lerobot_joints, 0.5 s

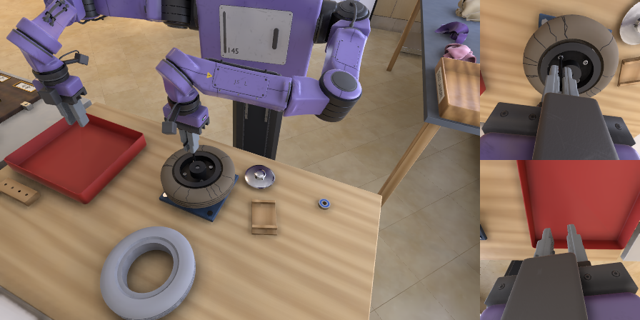R joints 115 86 69 112 -49 -115 63, 431 -420 172, 0 0 -100, 0 -100 0, 25. L joints 79 1 102 85 -58 -125 -65, 430 -102 145, 0 0 -100, 19 98 0, 8. Torso joints 713. Base. Camera 898 123 637, -67 -13 -73, -22 98 2
{"right_j1.pos": 115.0, "right_j2.pos": 86.4, "right_j3.pos": 69.3, "right_j4.pos": 111.5, "right_j5.pos": -49.2, "right_j6.pos": -114.5, "right_j7.pos": 62.6, "right_grip.pos": 26, "left_j1.pos": 79.2, "left_j2.pos": 1.0, "left_j3.pos": 101.5, "left_j4.pos": 85.1, "left_j5.pos": -58.2, "left_j6.pos": -124.6, "left_j7.pos": -65.4, "left_grip.pos": 9, "t1.pos": 713.5, "forward.pos": 0.0, "left.pos": 0.0, "turn_left.pos": 0.0}

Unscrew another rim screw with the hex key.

{"right_j1.pos": 115.0, "right_j2.pos": 86.4, "right_j3.pos": 69.3, "right_j4.pos": 111.6, "right_j5.pos": -49.3, "right_j6.pos": -114.4, "right_j7.pos": 62.6, "right_grip.pos": 26, "left_j1.pos": 91.7, "left_j2.pos": 3.3, "left_j3.pos": 89.1, "left_j4.pos": 86.8, "left_j5.pos": -53.6, "left_j6.pos": -108.3, "left_j7.pos": 6.3, "left_grip.pos": 0, "t1.pos": 714.1, "forward.pos": -0.1, "left.pos": 0.0, "turn_left.pos": 0.0}
